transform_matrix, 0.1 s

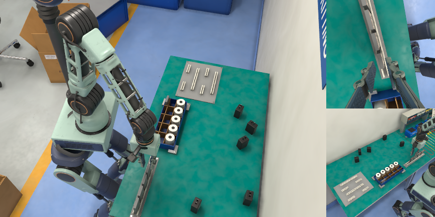R 278 -155 906, 1 0 -100, -99 16 -1, 26. Base. Camera 405 -733 2000, -7 61 -79, 99 11 0
matrix: -0.159 -0.987 0.006 0.278 -0.987 0.159 -0.003 -0.155 0.002 -0.006 -1.000 0.906; gripper: 0.026
base: 0.000 0.000 0.000

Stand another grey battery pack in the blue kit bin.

matrix: -0.168 -0.986 0.004 0.278 -0.986 0.168 -0.001 -0.155 0.001 -0.004 -1.000 0.884
